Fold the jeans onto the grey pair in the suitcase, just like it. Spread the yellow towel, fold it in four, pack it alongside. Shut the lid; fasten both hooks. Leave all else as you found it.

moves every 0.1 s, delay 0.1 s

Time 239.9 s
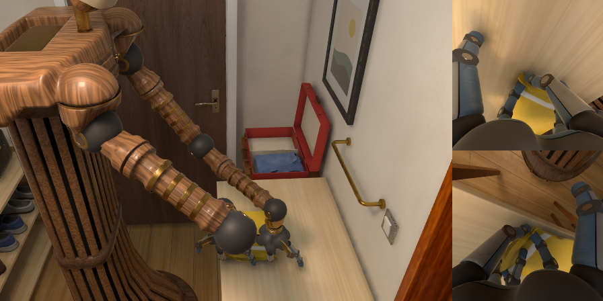C536 R494817508502600507527492596003t500497678i616500677m501519675r384500677e501686420 L541817506502600507473508404003t500504678i616500677m500481676r380500675e470729577

Le514490509
Le515489508
Le515488508
Le515488507
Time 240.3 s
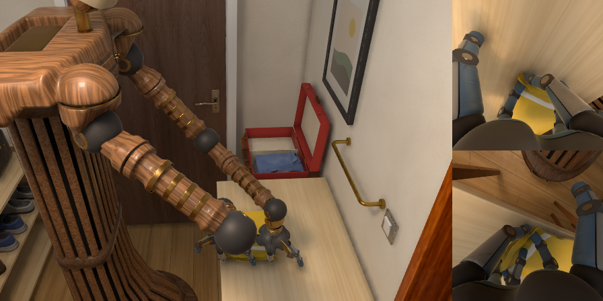C536 R494817508502600507527492596003t500497678i616500677m501519675r384500677e501686420 L541817506502600507473508404003t500504678i616500677m500481676r380500675e476725581

Le515487506
R499498501 L499498503
R499494503498500501500 L499494505498500500500e504497509
R499489507 L498489508
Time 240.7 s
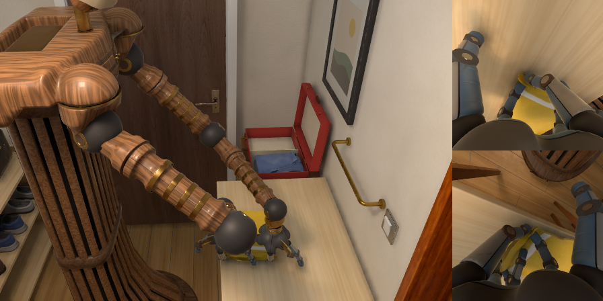C536 R494817508502600507527493596003t500497678i616500677m501519675r384500677e501685420 L541817507502600507473508404003t500504678i616500677m500481676r381500676e481720584

R499483511497500501500 L499483511498500501500
R498481513497500501500 L499480513497500501500
R498481514497500501500 L499481514497500501500
R499482514496500501500 L498482515497500502500
